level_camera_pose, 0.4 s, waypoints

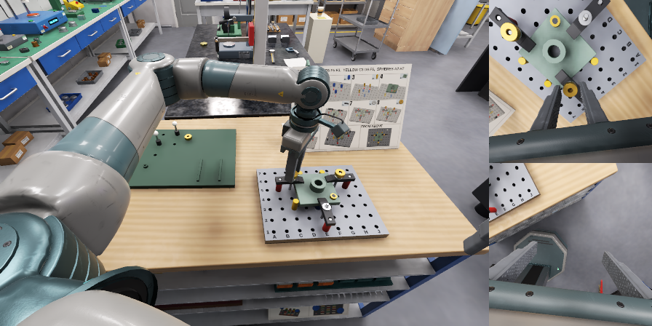R 428 351 126, 0 100 0, 86 0 -51, 128. L 138 476 435, 0 100 0, -55 0 -84, 36. Base. Head 31 45. Camera 575, 0 71 71, 100 0 0
R607588281500600500586500449128 L534619359500600500445500416036 B500500500 E500500

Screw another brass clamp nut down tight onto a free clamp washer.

L534619359500600500444500417000 E499500
